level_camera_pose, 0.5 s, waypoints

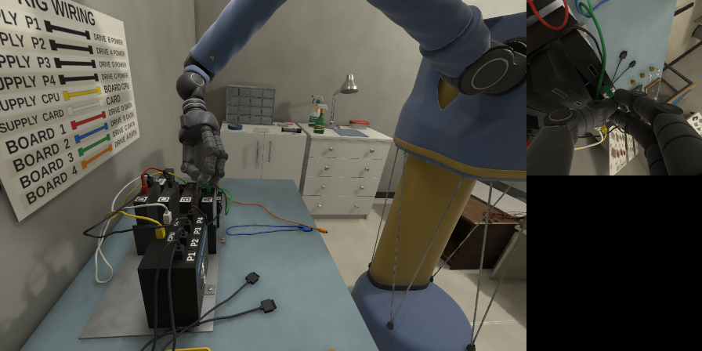R -118 240 497, 27 70 -66, 81 -54 -23, 0, tips 0 -8 176, 15 8 179, -15 4 177. Base. Camera 1231, 3 41 91, 100 -7 0
R471560374527570434581446477000t500500500i500500500m500500500 B500500500

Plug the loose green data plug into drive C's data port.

R471561376524575438583451473000t500507497i500490496m500494497
